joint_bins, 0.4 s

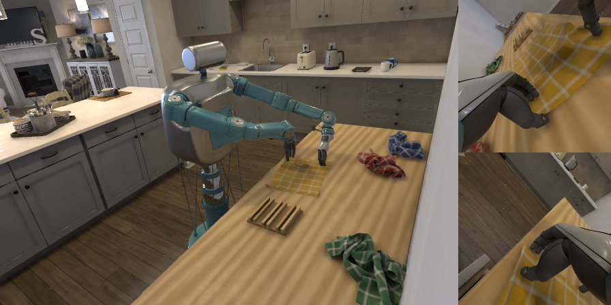R joints 73 -14 -92 48 94 -51 -43, 430 180 876, 1 -6 -100, -13 99 -6, 43, tips 15 18 124, 21 75 125, 4 76 125. L joints 71 17 -62 24 101 -69 -92, 611 203 876, 8 0 -100, -13 99 -1, 43, tips 15 -18 124, 21 -75 125, 4 -75 125. Torso joints 355. Base. Camera 1045 -1141 1616, -56 71 -43, 81 57 -11

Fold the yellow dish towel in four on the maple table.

128 130 128 130 128 128 128 92 128 134 127 128 124 128 128 126 127 129 125 128 124 128 128 126 84 128 120 127 128 133 127 128 130 127 128 128 128 128
